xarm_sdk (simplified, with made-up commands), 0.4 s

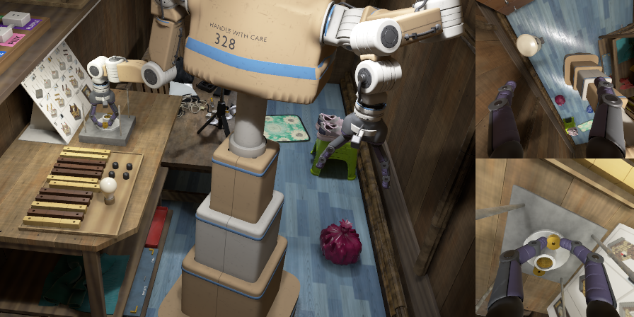R -18 -597 66, 0 0 -100, 67 -74 0, 17, tips 0 -19 145, 0 14 144. L 400 393 467, 0 0 -100, 0 -100 0, 126, tips 0 75 146, 0 -74 147. Base. Camera 1339 476 1113, -77 -29 -57, -40 91 7
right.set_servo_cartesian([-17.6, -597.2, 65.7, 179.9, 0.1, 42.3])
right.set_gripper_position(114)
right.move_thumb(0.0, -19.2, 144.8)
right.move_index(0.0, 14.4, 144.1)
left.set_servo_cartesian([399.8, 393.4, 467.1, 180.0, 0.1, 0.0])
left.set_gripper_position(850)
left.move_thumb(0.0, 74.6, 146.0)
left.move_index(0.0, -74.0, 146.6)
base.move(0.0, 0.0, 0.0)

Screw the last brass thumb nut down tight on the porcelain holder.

right.set_servo_cartesian([-16.9, -597.2, 65.8, 179.9, 0.1, 28.5])
right.set_gripper_position(0)
right.move_thumb(0.0, 2.5, 135.3)
right.move_index(0.0, -13.8, 129.7)
left.set_servo_cartesian([401.1, 393.8, 466.5, 180.0, 0.2, 0.0])
base.move(-0.1, -0.1, 0.0)
